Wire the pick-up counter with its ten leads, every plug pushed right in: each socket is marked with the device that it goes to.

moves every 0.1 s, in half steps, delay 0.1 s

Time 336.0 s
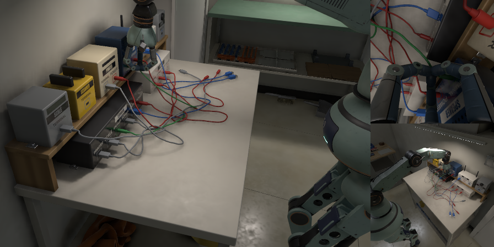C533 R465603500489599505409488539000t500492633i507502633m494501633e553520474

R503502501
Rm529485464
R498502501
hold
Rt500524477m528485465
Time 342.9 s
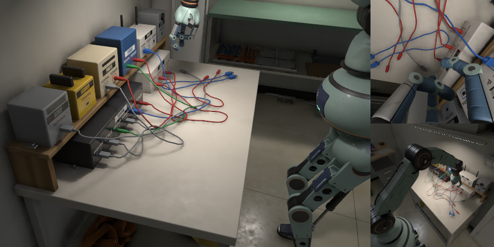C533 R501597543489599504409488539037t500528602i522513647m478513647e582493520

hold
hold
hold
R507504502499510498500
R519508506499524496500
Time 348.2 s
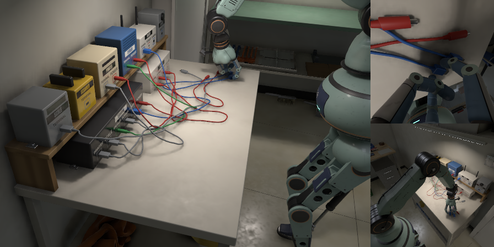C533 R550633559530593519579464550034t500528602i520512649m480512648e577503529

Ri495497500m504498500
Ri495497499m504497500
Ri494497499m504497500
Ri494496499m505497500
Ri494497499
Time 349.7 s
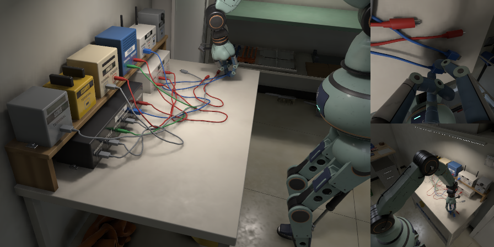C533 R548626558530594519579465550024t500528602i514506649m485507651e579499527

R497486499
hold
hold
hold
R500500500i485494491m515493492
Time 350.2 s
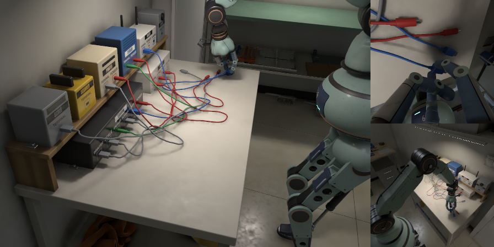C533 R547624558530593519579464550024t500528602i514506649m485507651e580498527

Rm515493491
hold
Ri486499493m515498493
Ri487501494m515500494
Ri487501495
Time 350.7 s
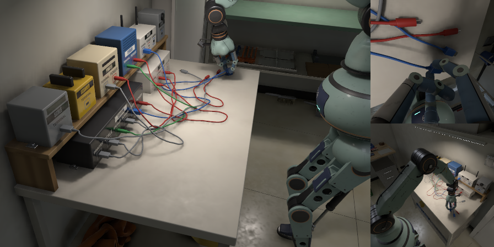C533 R547624558530593519579464550022t500528602i512501647m485503649e580498527

hold
hold
hold
R493488498500492500500
R482470496500482500500
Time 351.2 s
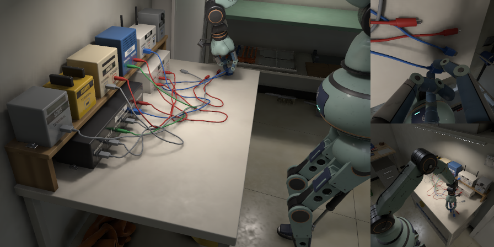C533 R547624558530593519578464551022t500528602i513502647m485505649e580497526

R469446490500468500500
R457428488500454500500
R451418488502450499500
R448416487503446497500
R447428489499444498500
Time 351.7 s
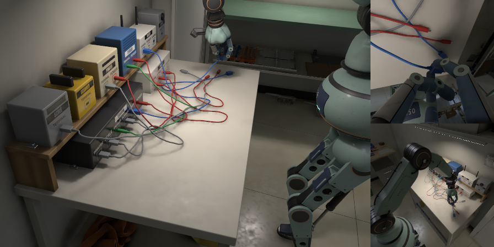C533 R536606555521593530555464576022t500528602i513503647m486505649e586488519

R448444491495438498500
R450472497489434498500
R451492501487428498500
R448502504487422500500
R450504503490424502500
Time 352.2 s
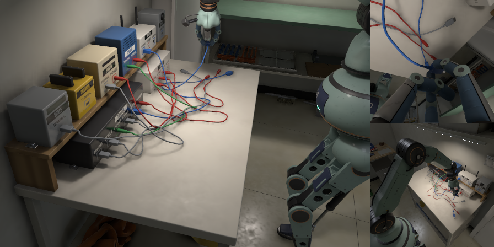C533 R522596554503595530498470595022t500528602i513503647m486505649e588486518

R450506503494422502500
R450506503499422504500
R450504503505422507500
R452504503507424508500
R450504503512426509500
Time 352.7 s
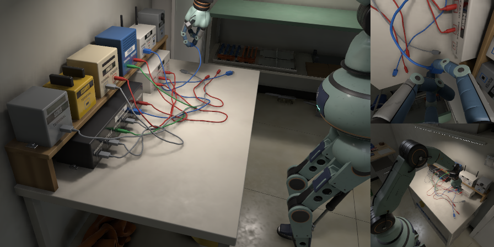C533 R508598555481595523436470570022t500528602i513503647m486505649e587488521

R448506504516432509500
R443506508514450508500
R440506511508470505500
R439506514505486502500
R442506515
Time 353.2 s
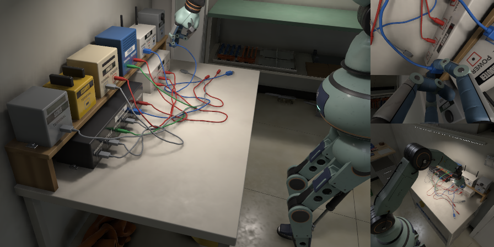C533 R492599557465592520414460531022t500528602i513503647m486505649e581495523

R457504509
R474502505
R490500502
hold
hold
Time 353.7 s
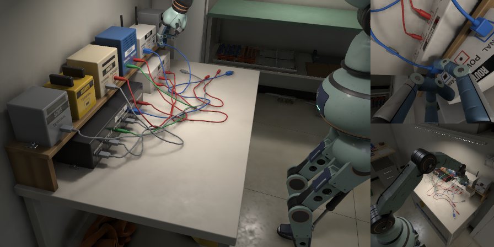C533 R484600559465591520413460530022t500528602i513503647m486505649e577500524

R499500504
R502498516496500499500
R505496526493500498500
R504496528494500500500
R500498523496498499500
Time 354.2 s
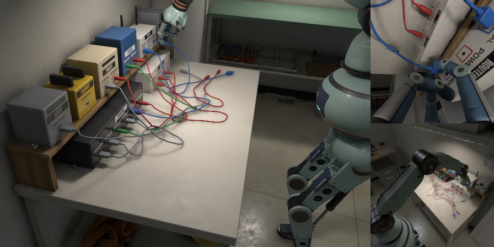C533 R484599564465592517413461532022t500528602i513503647m486505649e578500527

R498498511
hold
hold
R496500501
R492500503500498500500
R492500503
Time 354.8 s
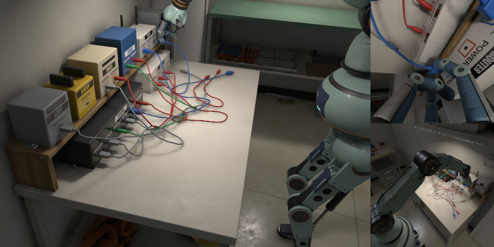C533 R483599565465592516413462531022t500528602i513503647m486505649e577502528

R494500502
R494502502
R492500503
R492500501
R490500502
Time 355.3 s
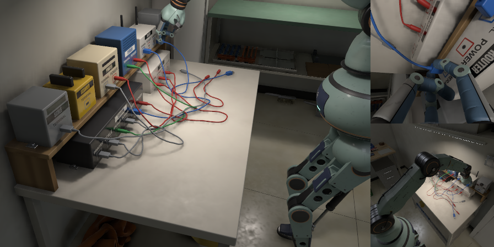C533 R482599566465593515413462531022t500528602i513502647m486505649e576504529

R484500504
R479500506
R475502507
R473502508
R482502504
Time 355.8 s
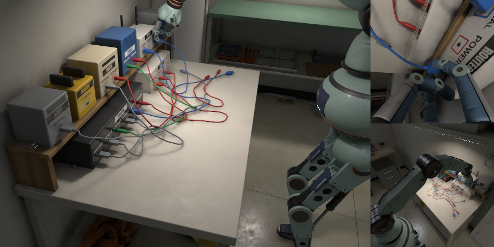C533 R477599567466593515413462531021t500528602i512499646m485503648e574508530

R492502503
R502502499
R508502499t500497496
Rt500498495m515499494
Rt500500499i487501495m515497494
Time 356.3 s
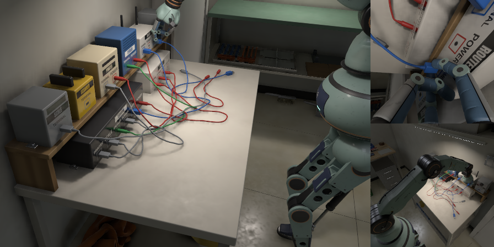C533 R477599567465592515413462530021t500527599i513501647m486505649e574507529

R502500499
hold
Rt500501503i506504500m496503500
Ri511506499m487507500
Ri511506498m489506498
R500500500i512507499m490506499
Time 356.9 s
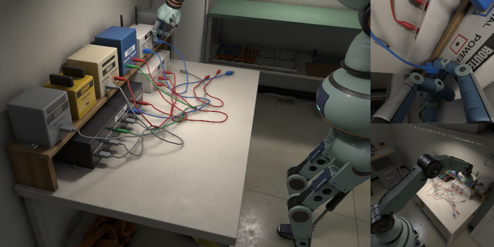C533 R478599567465592515413462531031t500528602i519505646m479509649e574507529

Ri504505501m499502499
Ri500506502m503500500
Ri496508504
Ri492510504m503499500
Ri491512503
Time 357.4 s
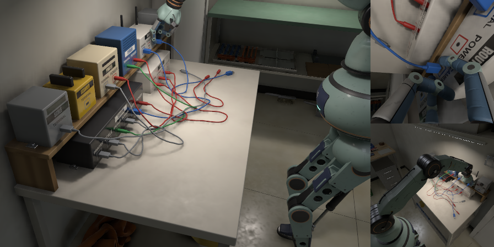C533 R478599567465592515413462530037t500529602i524509647m477512648e574507529

Ri490511501
Ri494510498m501500500
Ri499508496
Ri509509497
R497500503i511505497
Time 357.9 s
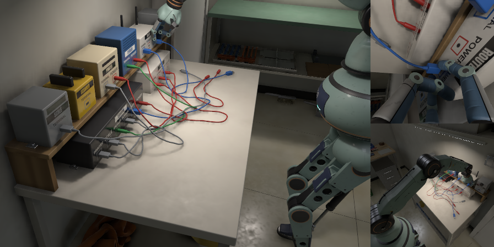C533 R478599567465593515412462530032t500528602i515512646m479512647e575507529

R506500500497498497500i515504499
R516500498494494496500i518504501
R523502498494492494500i512500504
R525502499494492494500i498498503
R516502498i490498501m500500499
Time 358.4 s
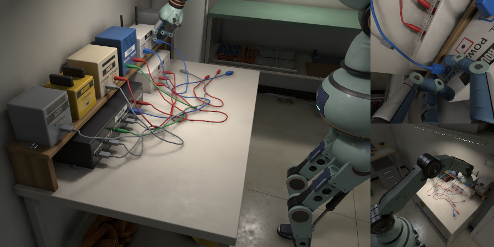C533 R482599566468594510410466527044t500528602i534514646m479512647e576505531

Ri488498500m500501499
hold
hold
Ri492496500m509495500
Ri487493500m512493500
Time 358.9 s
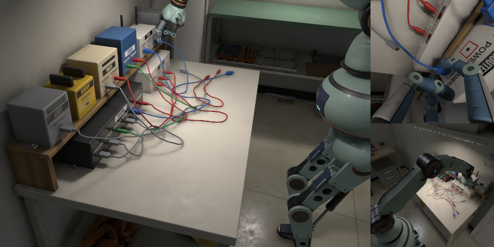C533 R484600566468594509409467526036t500528602i522512647m479512647e576505531

Ri487493499m512493499
Ri488494498m510494498
Ri484492495m511494497
R501500502i483493494m514493496
Ri482494492m515492494
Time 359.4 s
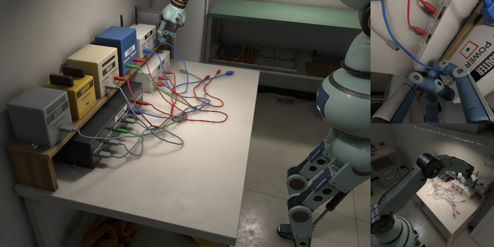C533 R484600566468594509409467526015t500529602i508503647m491504647e576505531

Ri480495489m518492491
Ri479497487m520493488
Ri480500488m519495488
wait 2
R496502499
R490504502
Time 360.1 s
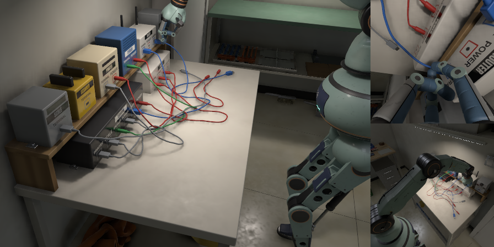C533 R483600566468594509409467526013t500528602i507501646m492503647e576505531

R486504503
R484504504i497505499m504502497
R482504504i496509499m506506496
R479504506i495515500m508510495
R477502506i495519501m511514495
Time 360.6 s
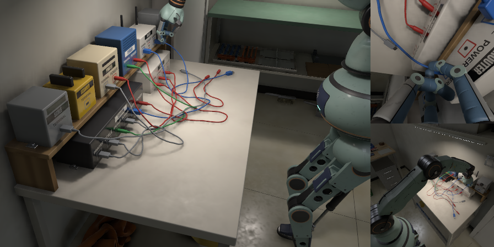C533 R482600567469595508409468526014t500528602i507496643m491499644e575508532

R474502505i497521504m513515497
R470502507i498522506m514514500
R471502508
R471504508i494512503m504509504
R475506507i491518502m504516504
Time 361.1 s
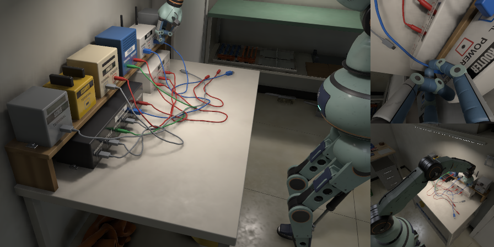C533 R480599567470595508409469527016t500528602i510494645m494495644e573510532

R492506501i492518502m503521505
R508506497i494519503m500523506
R508508499i495520501m499524504
R500506500i493519499m500523501
hold
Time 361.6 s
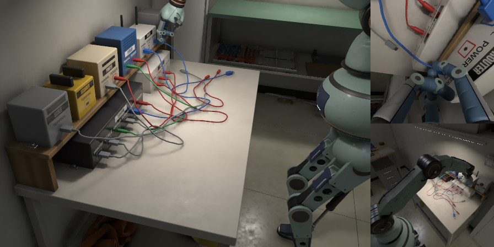C533 R483600566469595508409468527016t500528602i509506647m492506648e576506531

hold
hold
hold
Ri511506499m488507499
Rm489506499
Ri510506498m490506498
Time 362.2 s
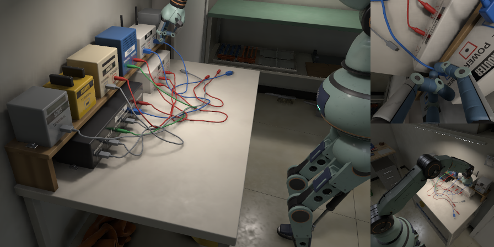C533 R483600566469595509409468527024t500528602i513506644m486511646e575506531

R492500503500500500500i511512500m489508500
Ri513519503m497502501
R498500501i512522505m500500502
Ri501502503m503497501
Ri495491501m502496500
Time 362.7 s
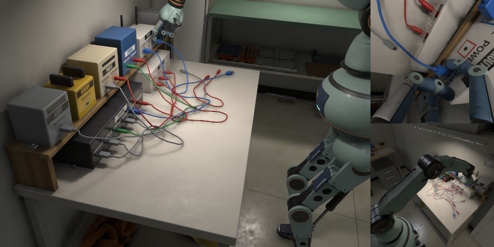C533 R482600566469595509409468527045t500529602i527526648m480515647e575507531

Ri493486499m501497500
Ri495491499m500498500
hold
hold
R504492501
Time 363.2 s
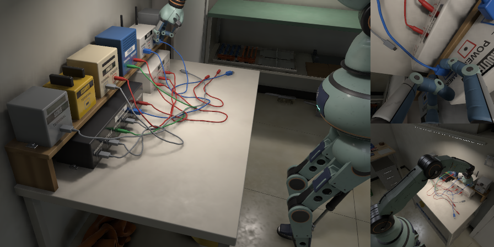C533 R482600566469595509409468527034t500528602i520512647m480512647e575507531

R512484498
R537476491i500499500
R564476483
R585480477
R591486475
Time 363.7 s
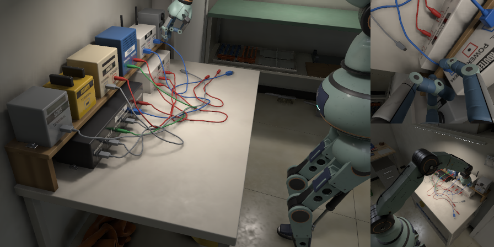C533 R494595563468594509409467527034t500528602i520511647m480512647e584494528

R574492482
R546496487
R521498494
R506500498
hold
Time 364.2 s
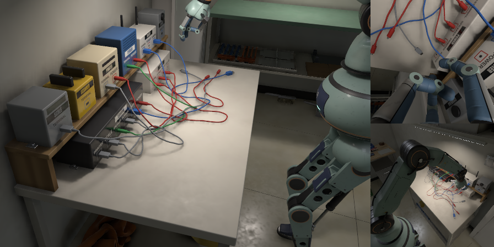C533 R506594560469595509409467527034t500529602i520511647m480512647e591485526

hold
Ri511507500m489506500
Ri515509500m484509500
Ri516509500m484509500
Ri512507500m488507500
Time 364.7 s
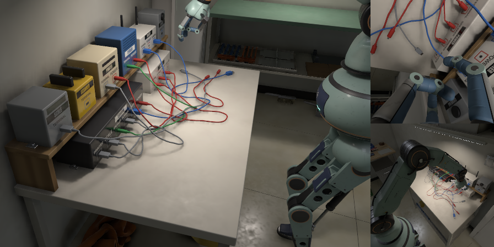C533 R506594560469595509409468527053t500528602i532519647m467519647e591486526

hold
hold
hold
hold
hold
Rt500477520i491495488m509494488
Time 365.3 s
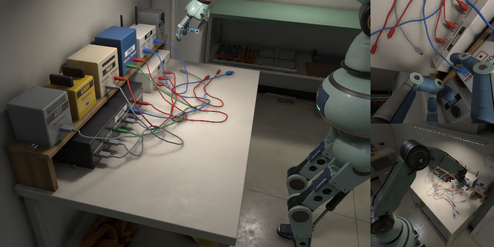C533 R506594560469595509409468527063t500528602i539523647m461523647e591486526

Rt500450538i501501500m499500500
Rt500425540i514508502m486508502
Rt500429524i527516505m477514505
Rt500445510i531518501m469518501
Rt500463501
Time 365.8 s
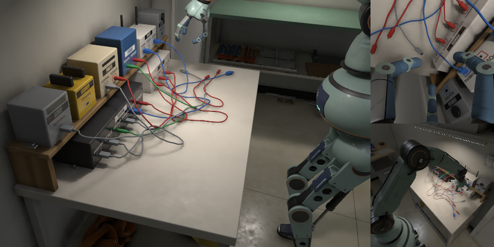C533 R506594560469595509409468527099t500449647i553531647m449530647e591486526

hold
Rt500490499
Rt500495499m498501500
Rt500496499
Rt500499499i499499500m501499500
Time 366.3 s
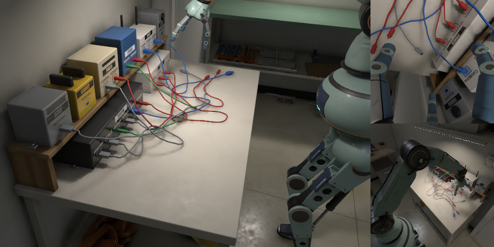C533 R506594560469595509409468527142t500419647i571541646m429541646e591486526

R504504499497506499500t500512499i489493500m511493500
R509508497495516498500t500512500
R521518492490532495500t500511500i490494500m510494500
R532528488483552494500t500507500i490494500m510495500
R539538486478564493500t500506500i489494500m511494500
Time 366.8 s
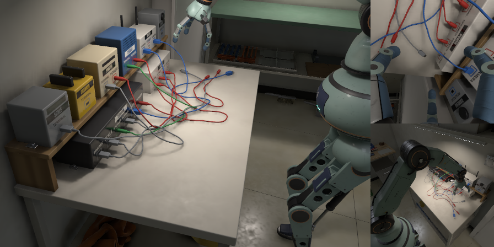C533 R509597559473596508415472545121t500431647i559534646m441534647e591486526

R541538483479568490500t500505500i489494500m511494500
R543540482481570490500t500506500i489494500m510494500
R543540482483572489500t500507500i489494500m511494500
R543538484485572488500t500508500i489494499m511494499
R543538484487572488500t500509500i490494494m510494495
